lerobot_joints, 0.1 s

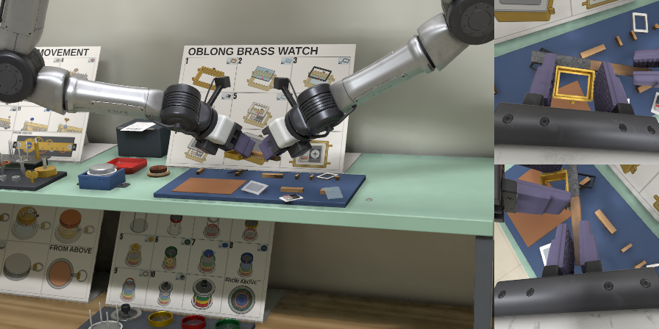R joints 34 41 -110 108 135 29 85, 262 -57 938, 40 72 -57, 88 -48 1, 11. L joints 1 28 -71 106 141 45 65, 282 20 937, 70 -41 -59, -50 -86 0, 45. Torso joints 613. Base. Camera -1285 -562 1331, 91 33 -25, 33 -94 -5
{"right_j1.pos": 34.1, "right_j2.pos": 40.8, "right_j3.pos": -109.8, "right_j4.pos": 108.2, "right_j5.pos": 135.1, "right_j6.pos": 29.5, "right_j7.pos": 85.0, "right_grip.pos": 12, "left_j1.pos": 0.6, "left_j2.pos": 28.1, "left_j3.pos": -70.8, "left_j4.pos": 106.2, "left_j5.pos": 141.4, "left_j6.pos": 45.1, "left_j7.pos": 65.3, "left_grip.pos": 48, "t1.pos": 612.9, "forward.pos": 0.0, "left.pos": 0.0, "turn_left.pos": 0.0}

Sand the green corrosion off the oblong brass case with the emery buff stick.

{"right_j1.pos": 30.1, "right_j2.pos": 46.9, "right_j3.pos": -107.9, "right_j4.pos": 110.1, "right_j5.pos": 126.9, "right_j6.pos": 26.7, "right_j7.pos": 88.7, "right_grip.pos": 0, "left_j1.pos": 0.6, "left_j2.pos": 28.1, "left_j3.pos": -70.7, "left_j4.pos": 106.1, "left_j5.pos": 141.3, "left_j6.pos": 45.0, "left_j7.pos": 65.4, "left_grip.pos": 37, "t1.pos": 613.2, "forward.pos": 0.1, "left.pos": -0.2, "turn_left.pos": 0.0}
